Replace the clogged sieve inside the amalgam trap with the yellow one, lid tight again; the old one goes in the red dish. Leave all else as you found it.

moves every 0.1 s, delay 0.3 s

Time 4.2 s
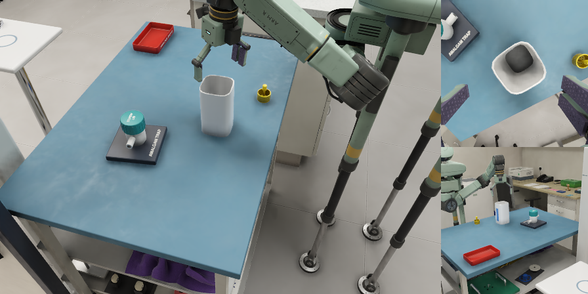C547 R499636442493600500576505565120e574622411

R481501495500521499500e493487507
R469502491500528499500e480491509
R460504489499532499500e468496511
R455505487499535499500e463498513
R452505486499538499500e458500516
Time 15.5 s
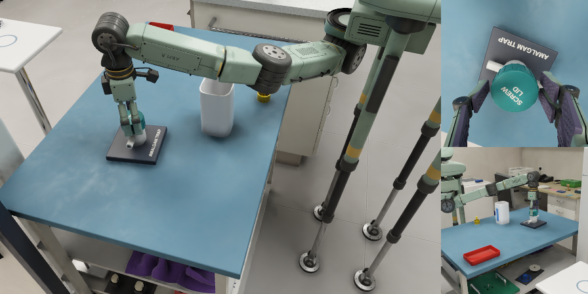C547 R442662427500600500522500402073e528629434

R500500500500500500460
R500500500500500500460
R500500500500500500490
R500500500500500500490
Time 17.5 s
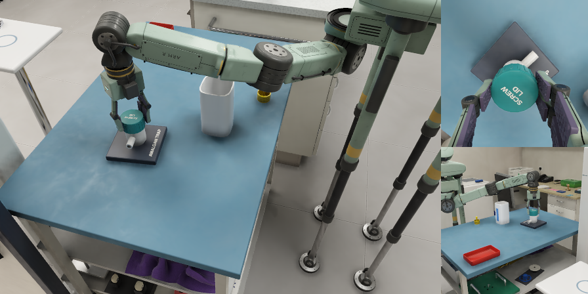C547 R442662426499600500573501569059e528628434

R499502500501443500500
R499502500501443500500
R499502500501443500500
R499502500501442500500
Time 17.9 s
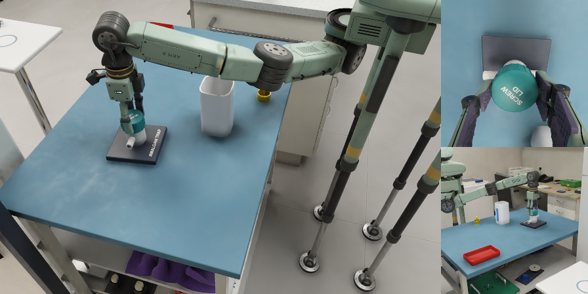C547 R442662426500600499508501600059e528628434

R499502500501442500500
R499502500501442500500
R499502500501442500500
R499502500500443500500
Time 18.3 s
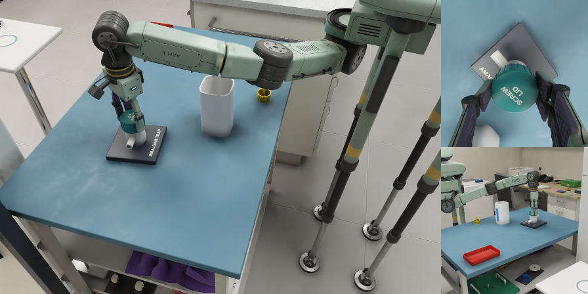C547 R442662427500600499432500573059e528627435

R499502500500442500500
R499502500500442500500
R499502500500443500500
R499502500500443500500
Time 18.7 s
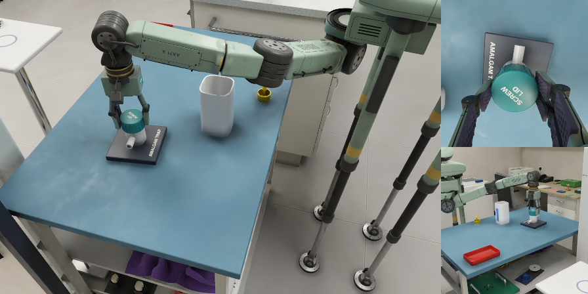C547 R442662427500600500401500487059e528626435

R500502499500442500500
R500502500500447500500
R500502500500465500500
hold
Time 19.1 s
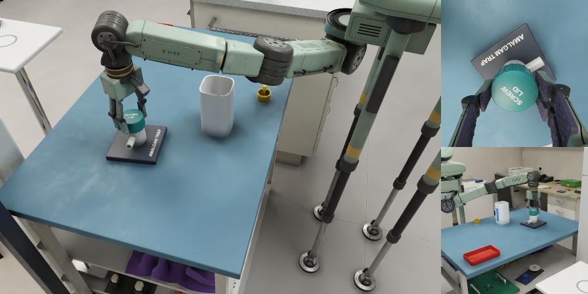C547 R442662427500600500435500424059e529625436

R500502500500498500500
hold
hold
R500502500500500500514
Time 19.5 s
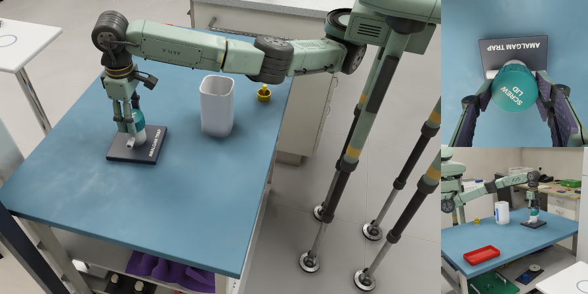C547 R442662427500600500480500402059e529624436

hold
hold
hold
hold
hold
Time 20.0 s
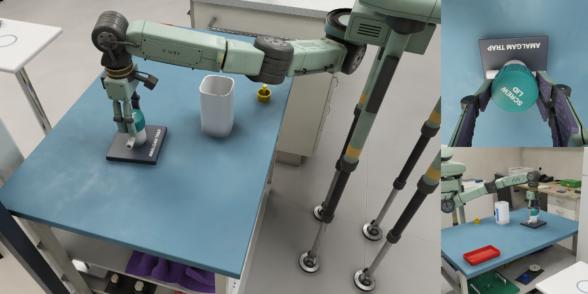C547 R442662427500600500481500402063e529624435

R500500500500504500500
R500500500500523500500
R500500500500544500500
R500500500500555500500
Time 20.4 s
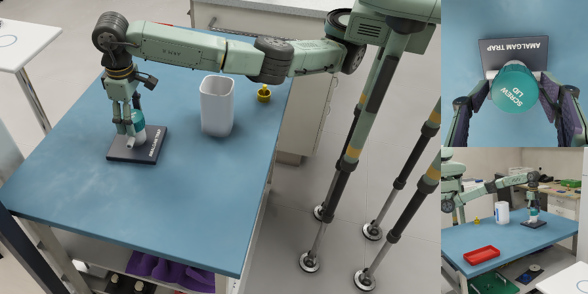C547 R442662427500600500481500402073e529624435

R500500500500556500500
R500500500500555500500
R500499500500556500500
R500499500500556501500
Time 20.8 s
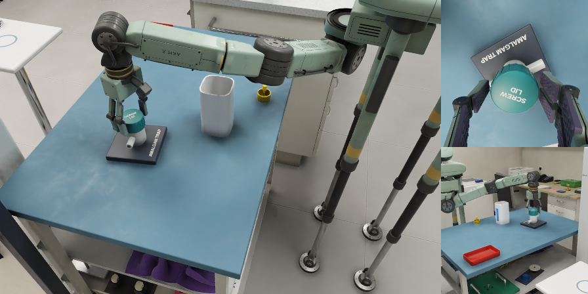C547 R442662427500600500433500425073e529625435

R500499500500555501500
R500500499500557500500
R499500500500556500500
R499500500500555500500
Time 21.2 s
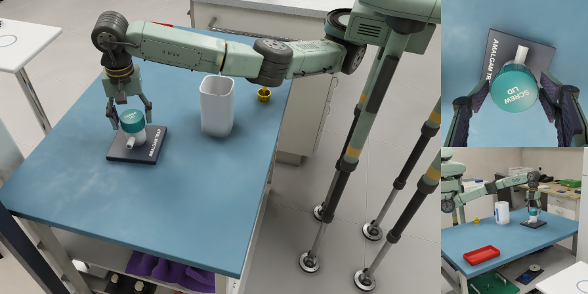C547 R442662427500600500400500496073e529625435

R500499500500555500500
R501499500500557500500
R500500500500552500500
R500500500500533500500
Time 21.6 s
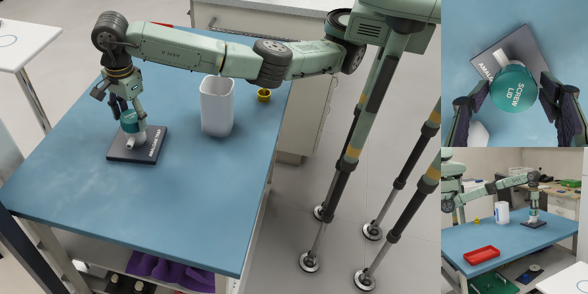C547 R442662427500600500423500563073e528626435

hold
R500500500
hold
R500500500500500500460
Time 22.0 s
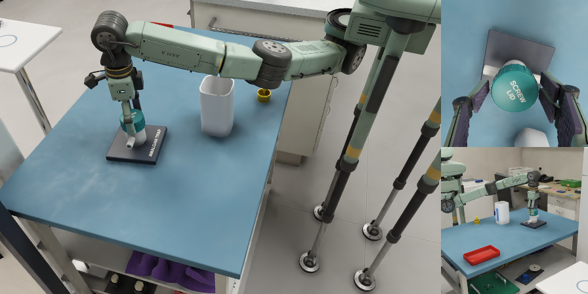C547 R442661426500600500491500600073e528627435

R500500500500500500460
R500500500500500500460
R500500500500500500460
R500500500500500500460
R500500500500500500490
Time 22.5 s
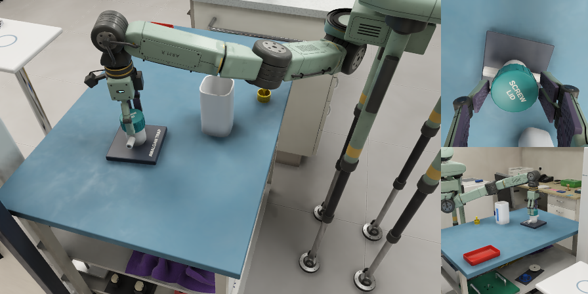C547 R442661427500600500493500600070e528627435

R500500500500500500490
R500500500500500500490
R500500500500496500500
R500500500500478500500
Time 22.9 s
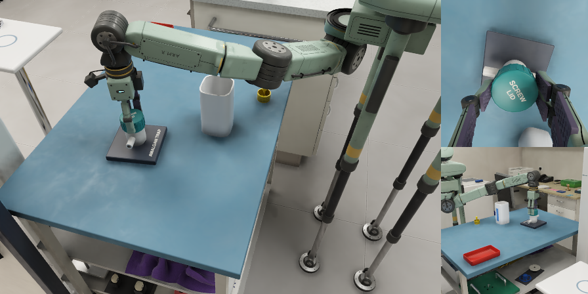C547 R442661426500600500493500600060e528627435

R500500500500459500500
R500500500500449500500
R500500500500446500500
R500500500500447500500
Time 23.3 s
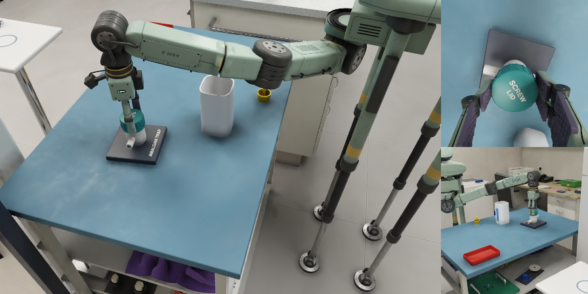C547 R442661426500600500480500598059e528627435

R500500500500446500500
R500500500500446500500e499500500
R500500500500446499500
R500500500500447499500
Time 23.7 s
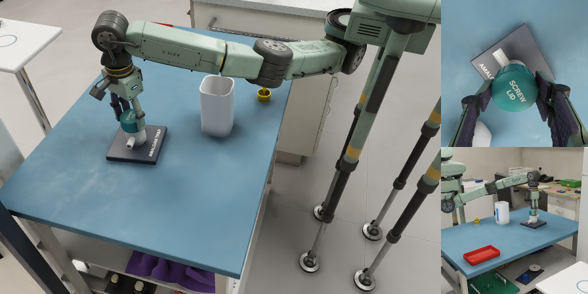C547 R442661427500600500419500558059e528626435

R500500500500447500500
R500500500500447500500
R500499500500447500500
R500499500500446500500
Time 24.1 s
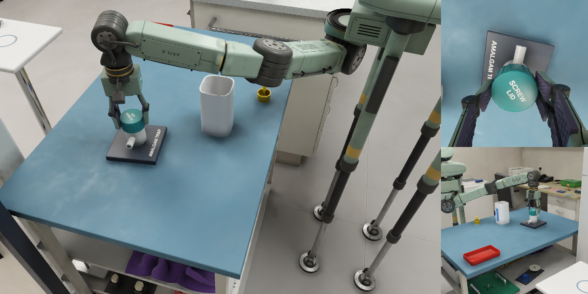C547 R442661426500600500400500493059e528625436

R500499500500450500500
R500498500500468500500
R500497500500488500500
hold
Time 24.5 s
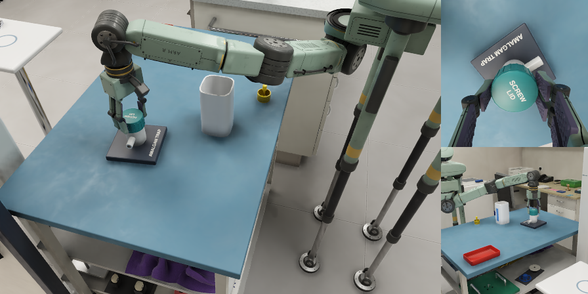C547 R442661427500600500441500419059e529624436

R500499500
hold
hold
R500488500500505500500
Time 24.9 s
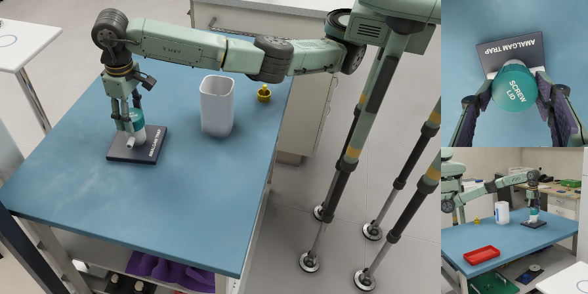C547 R442660426499600500467500406059e529624436

R503478498500510500500
R518478487500513500500
R535487474500514500500
R544494465500515500500
R546498465500517499500e543500466
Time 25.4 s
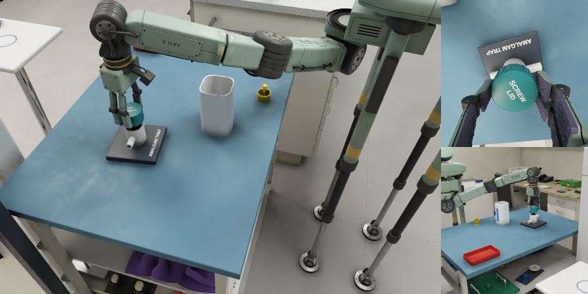C547 R443654426499600500458500409059e528622438

R546504466501517499500e543506468
R545511466501517499500
R541525469500517500500
R531538476500515500500
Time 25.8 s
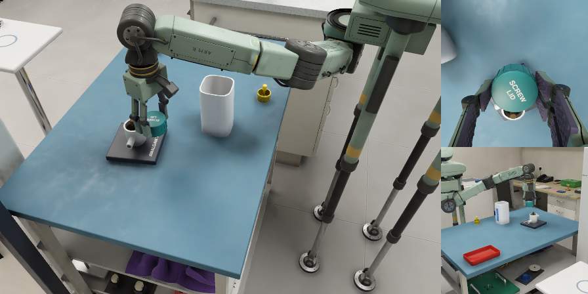C547 R461652412499600499438499421059e544619424

R520547485500513499500
R510547492500510499500
R504538497500506500500
R501527499
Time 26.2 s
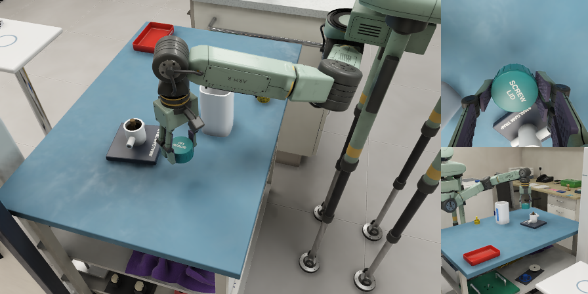C547 R477664400499600500422499438059e562625413

R500517500
R500512500
hold
hold
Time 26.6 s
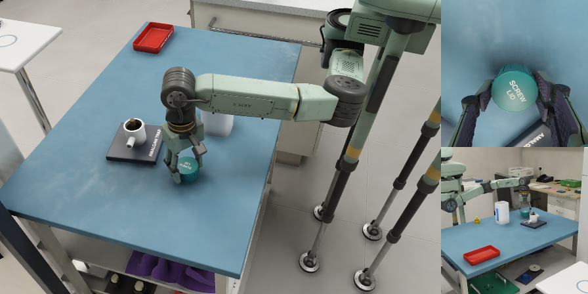C547 R478679399500600500417500444059e567633409

R500501500500500500515
hold
hold
hold
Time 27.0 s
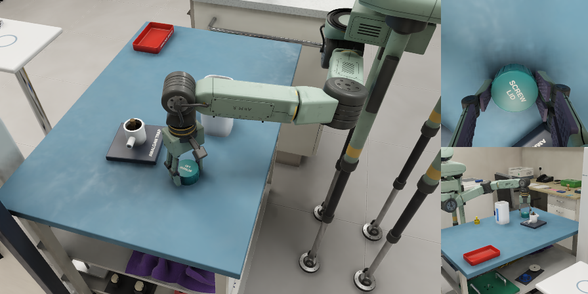C547 R478681399500600500417500444059e567634408

hold
hold
R500498500
R500490501500504500500
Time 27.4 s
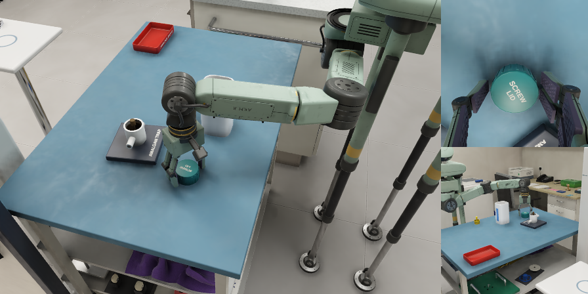C547 R478681399500600500417500444074e567634408

R500478501500508500500
R499464501500511500500
R497453503500513500500
R489452510500515499500
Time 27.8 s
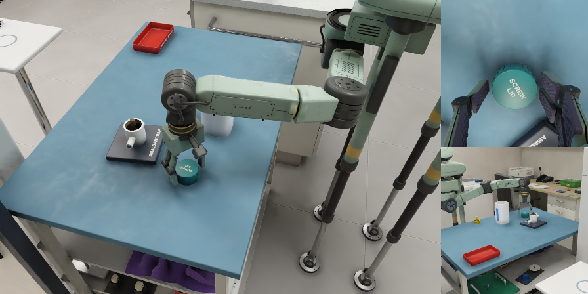C547 R478679399499600500416499446074e567634408

R479457518500515499500
R467471525500515500500
R461484530500515500500
R457494533500514500500
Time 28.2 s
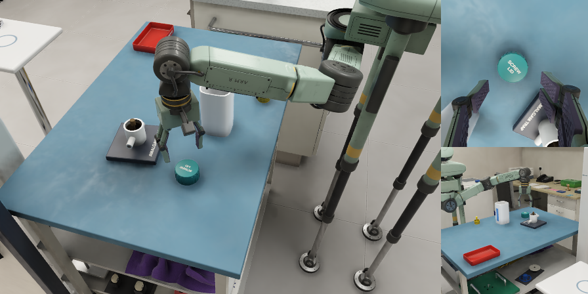C547 R475659402500600500406500465074e563625412

R457498534499513500500
R457500534499511501500
R460501532500508501500
R468501525500504500500
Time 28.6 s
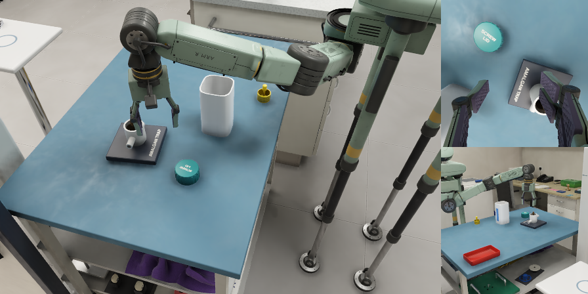C547 R461653413500600501402500483074e546622422

R478501516
R488500508
hold
hold
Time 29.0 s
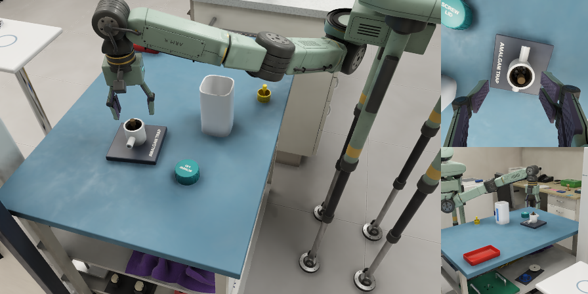C547 R444653427501600500400501495074e529622436

hold
R500506500500500501460
R500513500500500501460
R500517500500500500460
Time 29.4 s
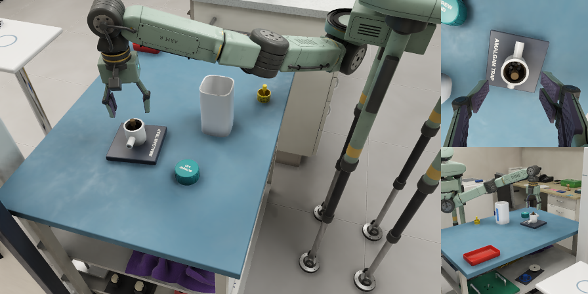C547 R442653428500600500400500495074e526622440

R500516501500500500461
R500514500500500500500
R500510499
R500505500
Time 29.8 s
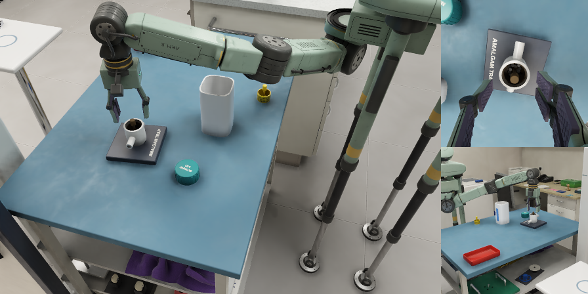C547 R442658428500600500400500495059e528624437

hold
R500500500
hold
hold
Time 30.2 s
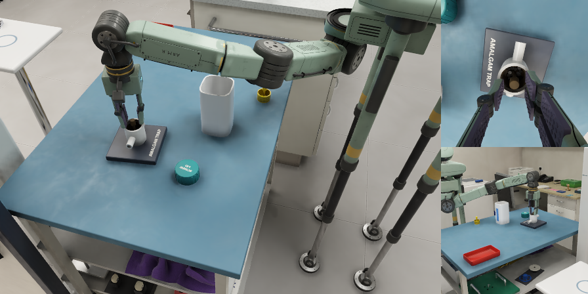C547 R442662428500600500400500495032e529626435

hold
R500500500500500500477
hold
hold
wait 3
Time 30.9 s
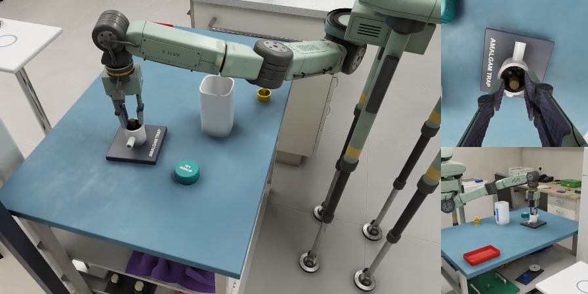C547 R442662428500600500400500495030e529626435

hold
hold
R500495500
R500485500
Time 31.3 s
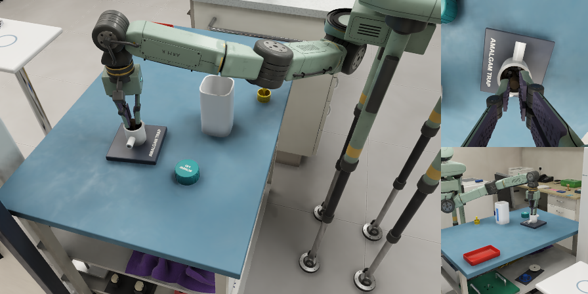C547 R442662428500600500400500495013e529626435

R500473501
R501463503
R501461515
R500471534
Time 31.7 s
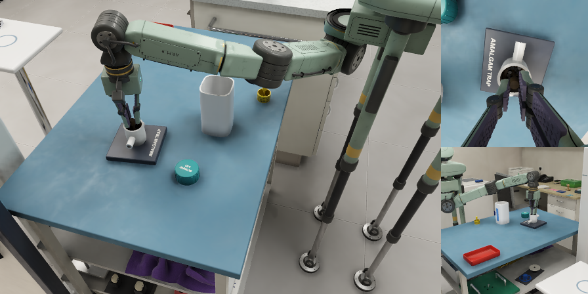C547 R442661428500600500400500495013e528626436

R499486549
R498503553
R498505554
R499503556
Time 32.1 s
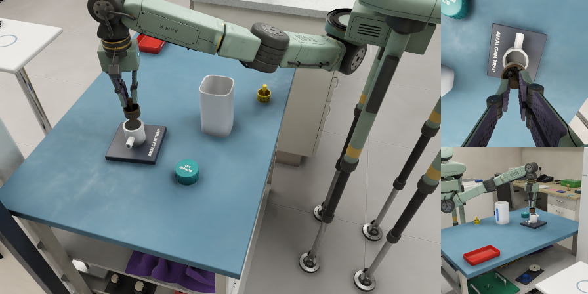C547 R442647435499600500400499495013e526619442

R499500555
R499501555e489502514
R499500556
R499500556
